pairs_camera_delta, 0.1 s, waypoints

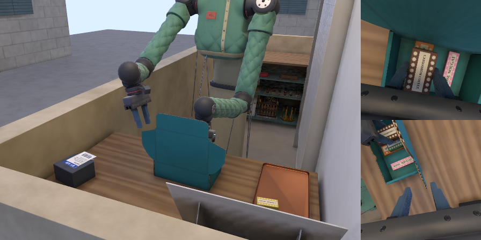R -148 12 1185, 24 95 22, -55 32 -77, 40. L 72 153 1208, -12 98 16, -91 -18 38, 49. Base. Camera 709, 2 -92 -39

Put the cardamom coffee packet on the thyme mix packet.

R: position x=+1 y=+0 z=+0 rotation rx=+0.1 ry=+0.6 rz=+0.1 | L: position x=-1 y=+14 z=+3 rotation rx=+0.0 ry=-1.1 rz=+0.0 grip=-11 | base forward=+0 left=+0 turn_left=+0.0
